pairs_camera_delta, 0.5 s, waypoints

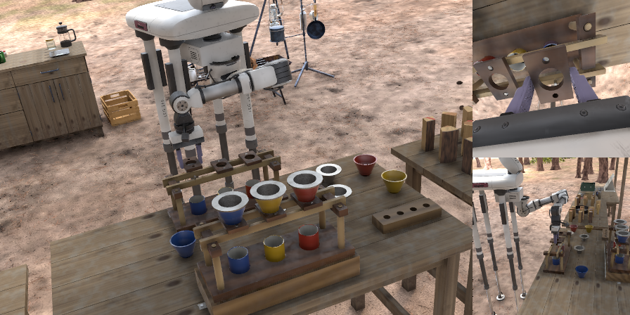R -159 17 1765, 12 89 44, -93 25 -26, 57. Base. Camera 1010, -12 -89 -45

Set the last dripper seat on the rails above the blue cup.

position x=-1 y=+15 z=+10 rotation rx=+0.4 ry=-0.4 rz=+0.1 grip=-9 | base forward=+0 left=+0 turn_left=+0.0
